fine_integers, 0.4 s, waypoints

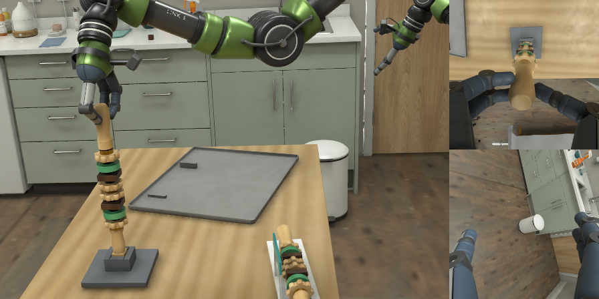R 496 -230 241, 83 -12 -54, 38 -58 72, 126, tips 0 -75 146, 12 74 147, -12 74 147. L 317 852 322, 4 -1 -100, -60 80 -3, 20, tips 0 18 128, 12 -19 131, -12 -19 130. Base. Camera -695 1393 675, 72 -59 -35, -65 -76 -6
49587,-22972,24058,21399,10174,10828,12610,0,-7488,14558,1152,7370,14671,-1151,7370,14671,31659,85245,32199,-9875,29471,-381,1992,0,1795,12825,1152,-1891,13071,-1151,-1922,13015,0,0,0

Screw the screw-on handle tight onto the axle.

49595,-22982,24052,21413,10169,10840,12610,0,-7483,14560,1152,7361,14675,-1151,7361,14675,31733,85181,32361,-10746,29178,-340,509,0,293,11924,1151,-487,12272,-1151,-621,12317,4,-6,-5
